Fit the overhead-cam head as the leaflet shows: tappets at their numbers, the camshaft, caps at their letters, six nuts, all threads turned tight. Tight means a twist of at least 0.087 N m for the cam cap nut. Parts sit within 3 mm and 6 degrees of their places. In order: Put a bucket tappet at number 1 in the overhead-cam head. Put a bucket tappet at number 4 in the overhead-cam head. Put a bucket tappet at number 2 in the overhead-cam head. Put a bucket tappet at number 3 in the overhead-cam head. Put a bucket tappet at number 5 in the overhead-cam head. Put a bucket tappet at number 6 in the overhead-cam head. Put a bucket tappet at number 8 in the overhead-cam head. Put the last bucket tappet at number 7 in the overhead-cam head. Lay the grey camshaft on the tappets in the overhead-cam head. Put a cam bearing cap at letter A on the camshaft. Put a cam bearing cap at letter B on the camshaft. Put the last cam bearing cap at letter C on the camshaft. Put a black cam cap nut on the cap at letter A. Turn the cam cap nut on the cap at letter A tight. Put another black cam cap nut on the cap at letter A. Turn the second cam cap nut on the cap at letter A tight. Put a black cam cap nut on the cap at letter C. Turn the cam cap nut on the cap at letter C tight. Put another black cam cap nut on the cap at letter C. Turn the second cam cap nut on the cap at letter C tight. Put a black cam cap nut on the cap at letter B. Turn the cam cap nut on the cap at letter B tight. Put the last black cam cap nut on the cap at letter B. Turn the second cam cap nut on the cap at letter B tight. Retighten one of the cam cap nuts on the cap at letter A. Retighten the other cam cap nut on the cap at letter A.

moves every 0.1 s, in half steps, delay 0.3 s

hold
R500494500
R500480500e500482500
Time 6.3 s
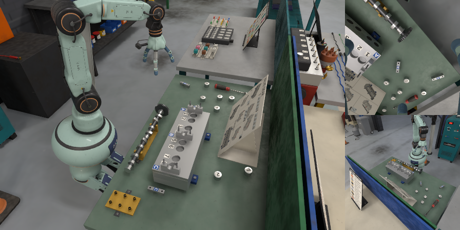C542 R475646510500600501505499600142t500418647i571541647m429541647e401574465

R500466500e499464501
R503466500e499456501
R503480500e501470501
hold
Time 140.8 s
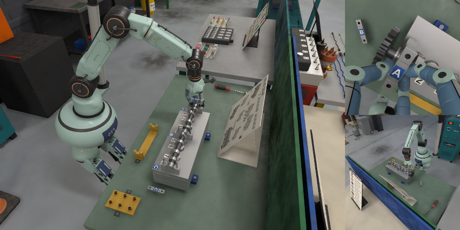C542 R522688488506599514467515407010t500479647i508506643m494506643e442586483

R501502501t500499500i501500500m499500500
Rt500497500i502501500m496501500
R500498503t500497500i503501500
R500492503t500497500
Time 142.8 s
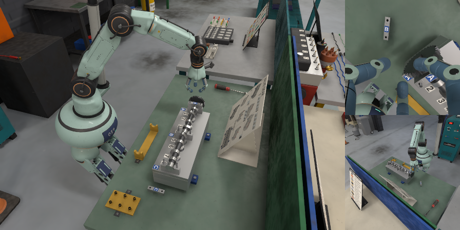C542 R524683512499599513508513401039t500472646i524514646m477514646e445588492

R502606533500484500500
R503606527500486500500
R503604527501488499500
R500580521501490499500
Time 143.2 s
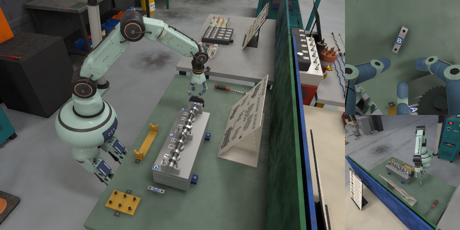C542 R525700522496599513525514404040t500472646i524514646m476514646e452594497

R499554514501492499500
R501528507
hold
hold
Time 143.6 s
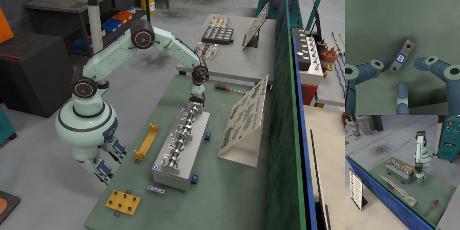C542 R525721527495599513534514407040t500472646i524514646m476514646e462607501

R497500500
hold
R500502500
R499510499500502500500
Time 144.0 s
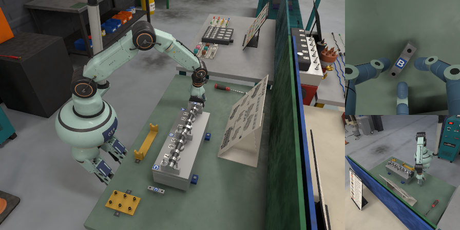C542 R525722528495599514535514407040t500472646i524514646m476514646e462607502

R496522498
R496530498501502501500
R497532500500504500500
R499530499
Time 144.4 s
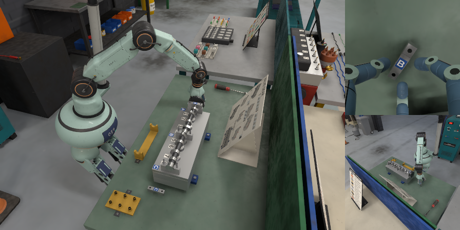C542 R525725527495599514534514407040t500472646i524514646m476514646e463608502

R499524499
R500512500
R500504500
hold
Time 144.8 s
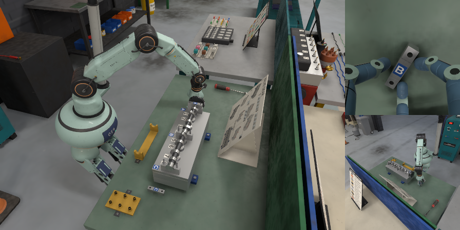C542 R524731527495599514532514406040t500472646i524514646m476514646e465611502

Rt500505500i496498500m503498500
hold
Rt500505500i496498500m504498500
Rt500505500i496498500m504498500
Rt500505500i496498500
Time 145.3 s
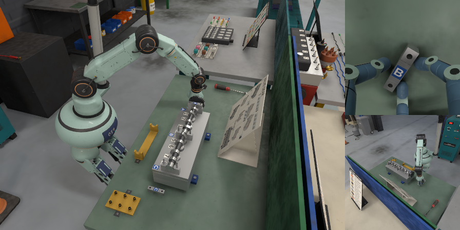C542 R524731527495599514532514406036t500474647i523513646m477513646e465611502

Rt500505500i496498500m504498500
Rt500499500i496497500
Rt500499500i496497500m504498500
Ri496497500m504497500
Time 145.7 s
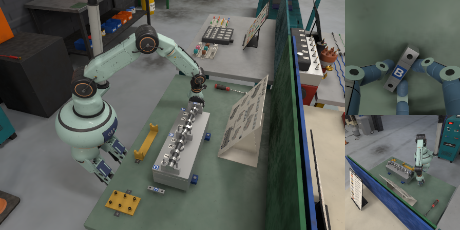C542 R524731527495599514532514406027t500480647i518511647m481511646e465611502

Ri500499500m504497500
Rm504497500
Rm505497500
Rm505496499
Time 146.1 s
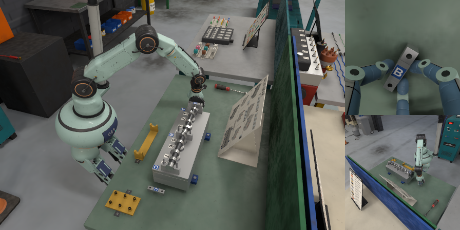C542 R524731527495599514532514406023t500478647i515509647m484510647e465611502

Rm505496499
Rm506496499
Rt500505498i496497498m504496498
Rt500512495i488493494m511492493
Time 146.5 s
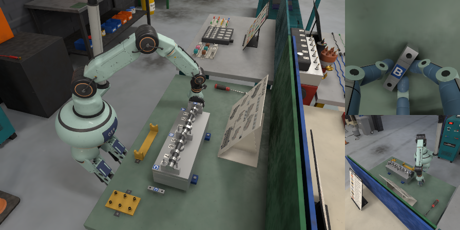C542 R524731527495599514532514406021t500478647i516509647m487508647e465611502

Rt500518492i481489489m517488487
Rt500518492i482489489m518487486
Rt500518492i488490492m514487489
Rt500519491i490490493m513487490
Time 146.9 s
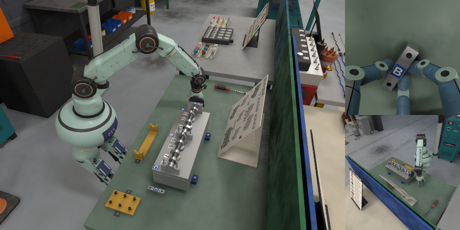C542 R524731527495599514532514406014t500479647i510507645m493507646e465611502

Rm512487490
Rt500518491
R500496500
R500480500
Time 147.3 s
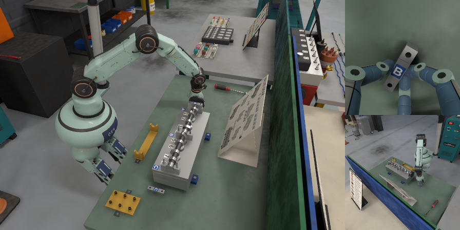C542 R524731527495599514532514406010t500479647i507506643m495507644e465612502

R497460497m511486490
R491436487500502500500
R483418475500506500500i491489492m511485490
R478406463500506500500
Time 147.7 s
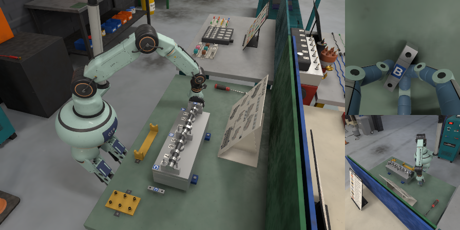C542 R524729527495599514532514406010t500479647i507506643m495507644e463609501

R474402459500508503500
R473400457500508503500i492489493m510485491
R473402457499508501500
R473402455499508501500
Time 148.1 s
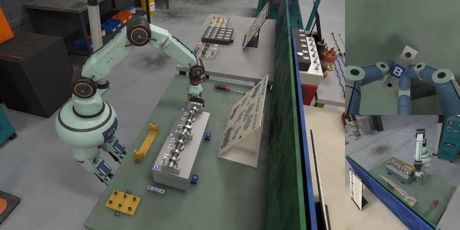C542 R520711521497599514529514405010t500479647i507506643m495506644e453595496

R473404449499510501500
R475412436499514501500
R474426424500516503500t500519491i493489494m509485491
R478446407500520503500
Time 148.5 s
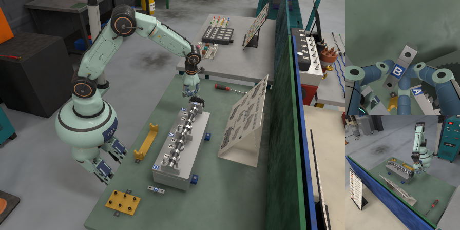C542 R515692513497599514523514404010t500479647i507506643m495506644e443586492

R483466397499524501500
R488486390499524501500
R489502389499524501500t500520490i493489494m508484491
R492510389500526500500
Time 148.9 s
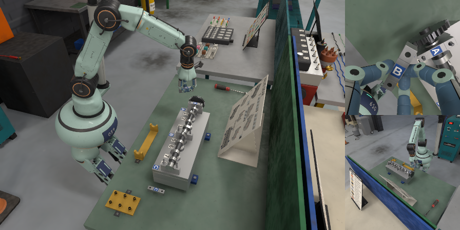C542 R510675493499599514509514401010t500479647i508506643m495506644e430578485

R492512392500526500500
R491512388499526501500
R492512389499526501500
R493514396499524499500i494489495m507484492
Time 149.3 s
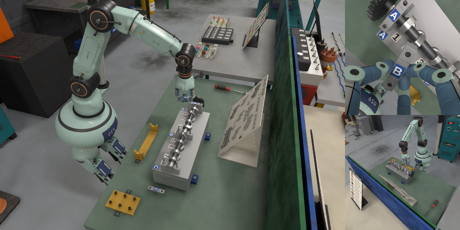C542 R508675470502599515490515402010t500479647i508506643m495506644e430578477

R494518409499522499500
R496526442499514499500
R497532473499506501500
R499522493
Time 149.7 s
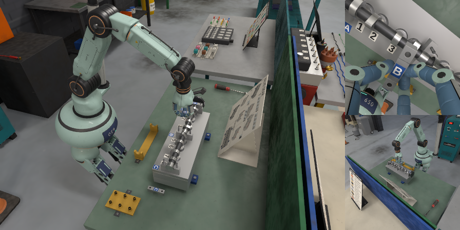C542 R506678446504599515472515405010t500479647i508506644m495506645e432581469

Ri495489494m506484492
hold
hold
R501506501499502496500t500521489i496489495
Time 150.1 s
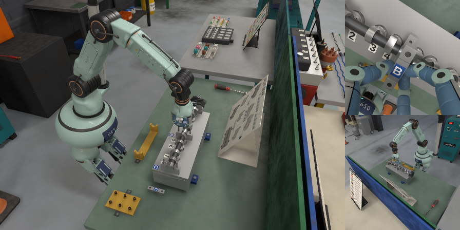C542 R506683441504599514468515407010t500479647i508506644m495506645e434583467

R501512501499504493500
R501514501500504494500
R500514500
R500518500i497488496m506484493
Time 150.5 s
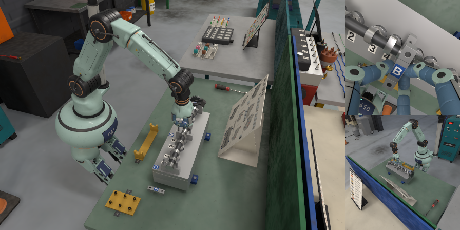C542 R506684441506599513467515407010t500479647i508505643m495506645e434583468

R501522499
R500526500
R500526500t500516493i497491497m507492495
R501514501t500506498i499497499m501496498
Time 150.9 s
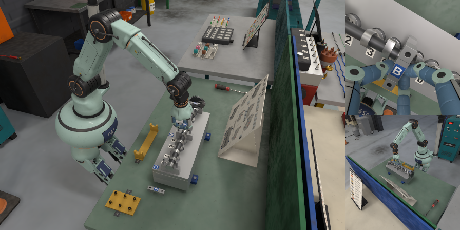C542 R506687441508599514466516407010t500479647i508505644m495506645e434583467

R500502503t500499500i501501500m499500500
R500498503t500497500i503501500m497501500
R501496501t500496500i504502500m496501500
R500490500m496501500
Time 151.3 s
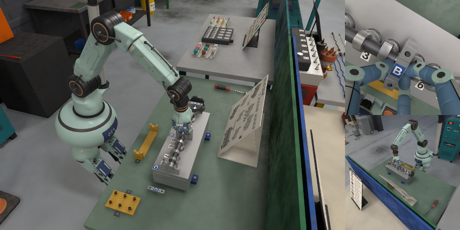C542 R506692441508599514466516407011t500478647i508506644m495507645e436585466

R500484500t500499500
R500488500t500503500i502500500m498500500
Ri503501500m497501500
Ri504502501m493503501
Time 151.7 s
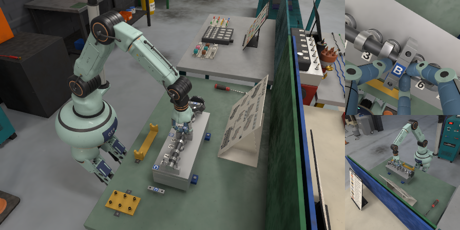C542 R506691441508599514466516407019t500474647i512508644m491509645e435584467

Ri505502502m492503501
R500496500i504502502
R500484497500496500500t500501499i503501501m496501500
R500470492499490499500t500496499i506503500m494502500
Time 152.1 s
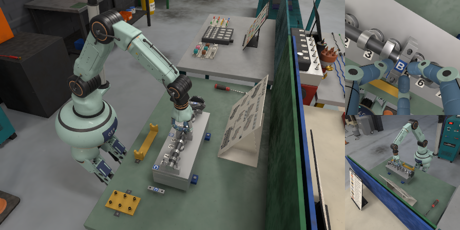C542 R506689441508599514466516407021t500477647i514509644m488510645e435584467

R503472476497476497500t500485499i515508500m485507500
R505480461497460494500t500485500
R507488448497448494500
R507488442496442493500
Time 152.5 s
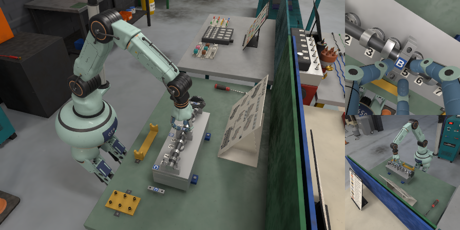C542 R507685440508599513472515405032t500475646i520512646m480512646e434583467

R506488441496438493500
R502488442496438493500
R499492445498438491500
R496492447496438490500
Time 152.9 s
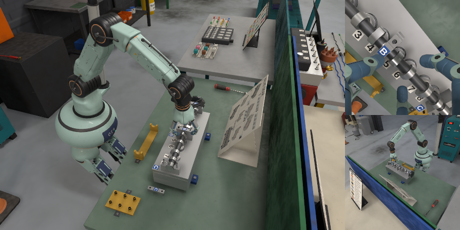C542 R508682428508599514511513401059t500462647i532518646m468518646e436586461

R490494450495438491500
R487494453495440491500
R483498457498440491500
R478500458498438491500
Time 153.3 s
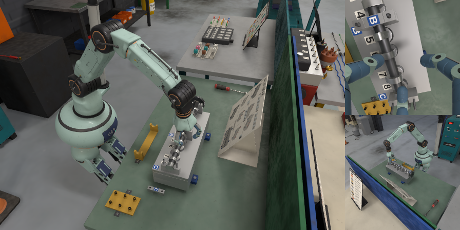C542 R508680417508599515555508417059t500462647i533519646m467519646e437590456

R477500459495438491500
R474500459495438491500
R474500459498438491500
R475500460498440491500
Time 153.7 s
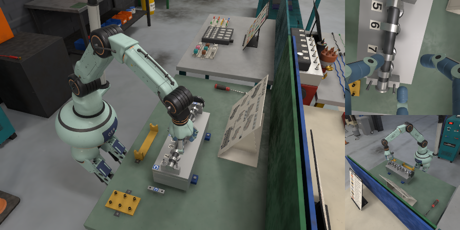C542 R504679407507598516587502450059t500462647i533519646m467519646e437592451

R475500460496440490500
R475500460496440490500
R474500459498438491500
R477500459498440491500
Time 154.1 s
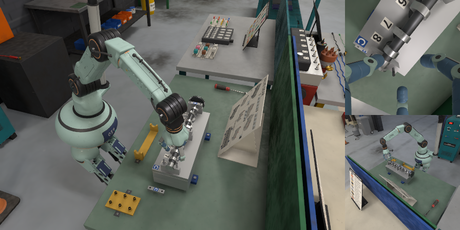C542 R498679398507598516600494494059t500462647i533519646m467519646e435593446

R475500460496438490500
R475502460496438490500
R475500460496440490500
R474502459496438490500
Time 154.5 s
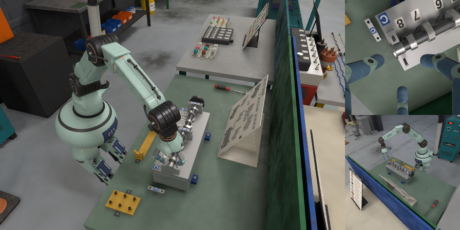C542 R493679389507598517591487539059t500462647i533519646m467519646e434596441

R471516464496438490500
R468532470496442490500
R465558485498450491500
R465580499499462493500
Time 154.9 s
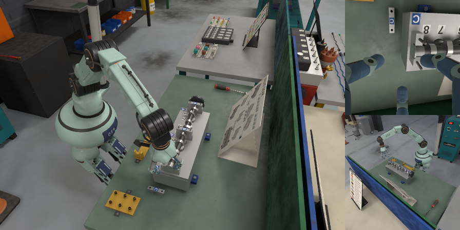C542 R487680381506598518563482576059t500462647i533519646m467519646e433599436

R470592514499478496500
R472598523499490499500
R476600527
R477596529
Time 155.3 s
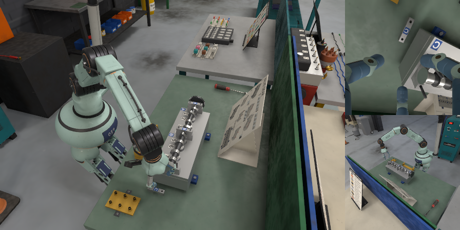C542 R481691378506598519535480592059t500462647i533519646m467519646e432601434

R483576523
R488550516
R492526510
hold
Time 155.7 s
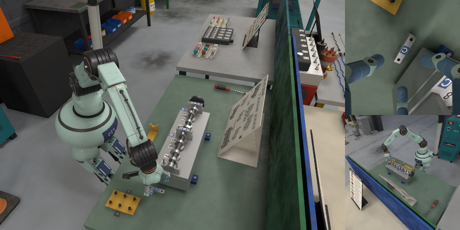C542 R475715384506598519531481593059t500462647i533519646m467519646e433604432

hold
hold
R505512503
R512524508
